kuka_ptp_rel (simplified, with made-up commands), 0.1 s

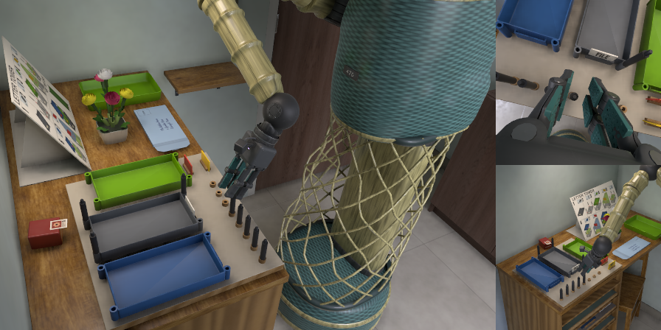R joints 111 10 59 115 68 67 116, 662 122 118, 49 -3 -87, -8 -100 -1, 27. Torso joints 774. Base. Camera 1110 805 838, -46 -64 -62, -85 52 8

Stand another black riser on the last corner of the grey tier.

PTP_REL {A1 -1.11, A2 -0.51, A3 -0.73, A4 -0.44, A5 -1.30, A6 -0.24, A7 0.83}
